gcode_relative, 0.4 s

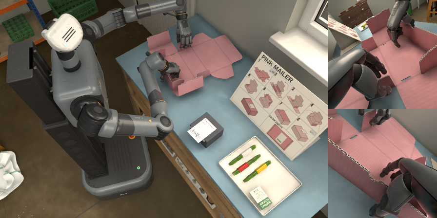R 452 152 24, -14 -2 -99, 96 24 -14, 50, tips 16 0 123, 27 89 125, 6 44 74, -13 40 65. L 564 336 62, -19 -9 -98, -19 98 -6, 30, tips 17 -24 124, 26 -70 125, 6 -70 125, -15 -70 121. Base. Camera 279 -788 1288, 6 51 -86, 97 -24 -7

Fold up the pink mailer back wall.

T1 G91 G1 X0.0 Y0.0 Z0.0 A0.0 B0.0 C0.0 S49.3
T2 G91 G1 X0.8 Y0.8 Z-1.2 A0.0 B0.0 C0.0 S29.7
